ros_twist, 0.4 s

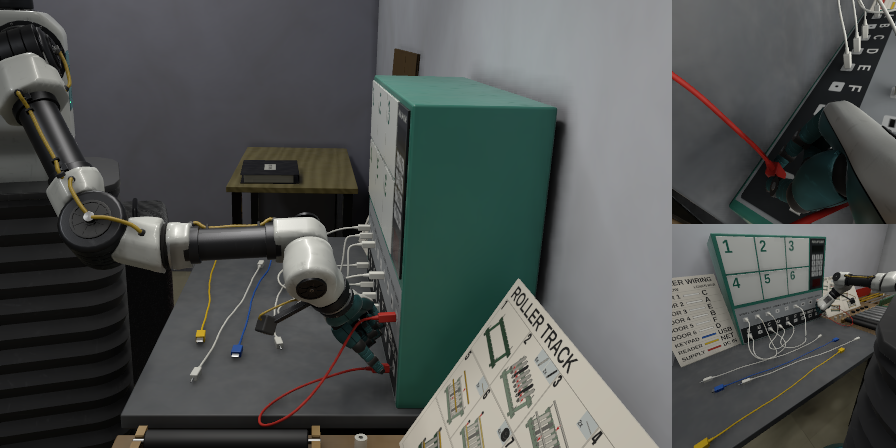R 519 -507 872, 54 -34 -77, 27 94 -23, 3, tips 15 33 125, 16 57 126, 6 45 65, -10 43 58, -22 41 52. Base. Camera 147 -1390 1386, 31 91 -28, 95 -31 2

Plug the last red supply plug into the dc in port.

twist: {linear: {x: 0.009, y: -0.004, z: 0.000}, angular: {x: -0.02, y: 0.00, z: 0.04}}
gripper: {position: 0.000}
thumb: {thumb_x: 0.010, thumb_y: 0.061, thumb_z: -0.036}
index: {index_x: 0.015, index_y: -0.059, index_z: -0.040}
middle: {middle_x: 0.000, middle_y: -0.003, middle_z: 0.001}
ring: {ring_x: 0.000, ring_y: -0.003, ring_z: 0.002}
little: {little_x: 0.000, little_y: 0.000, little_z: 0.000}
cmd_vel: {linear: {x: 0.000, y: 0.000}, angular: {z: 0.000}}
